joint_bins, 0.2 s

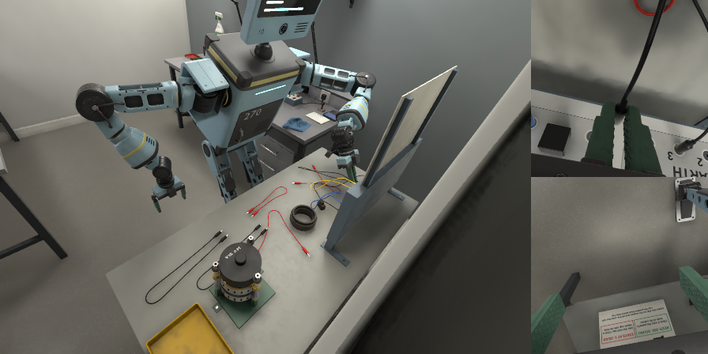R joints 85 109 -146 130 -164 32 -119, 30 -447 715, -1 2 -100, 0 100 2, 110. L joints 112 39 -114 112 43 -64 93, 544 174 873, 56 1 -83, -3 100 -1, 10. Torso joints 443. Base. Camera 810 -713 1563, -50 56 -66, 69 72 9

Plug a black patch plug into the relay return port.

128 128 128 128 128 128 128 255 126 118 131 111 134 135 117 0 128 128 128 128
